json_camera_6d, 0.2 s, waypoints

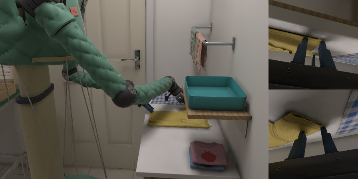R 354 107 1666, 68 71 18, 11 -34 93, 32. L 107 126 1631, 72 67 16, 11 -34 94, 25. Base. Camera 1477, -2 -94 -34
{"right": {"position": [0.354, 0.107, 1.666], "rotation": [-0.724, 0.617, 0.308, 0.106, -0.341, 0.934], "gripper": 0.032}, "left": {"position": [0.107, 0.126, 1.631], "rotation": [-0.685, 0.658, 0.314, 0.106, -0.337, 0.936], "gripper": 0.025}, "base": [0.000, 0.000, 0.000]}

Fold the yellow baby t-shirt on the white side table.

{"right": {"position": [0.354, 0.109, 1.665], "rotation": [-0.725, 0.617, 0.307, 0.106, -0.340, 0.934], "gripper": 0.026}, "left": {"position": [0.107, 0.127, 1.631], "rotation": [-0.688, 0.652, 0.320, 0.105, -0.347, 0.932], "gripper": 0.022}, "base": [0.000, 0.000, 0.000]}
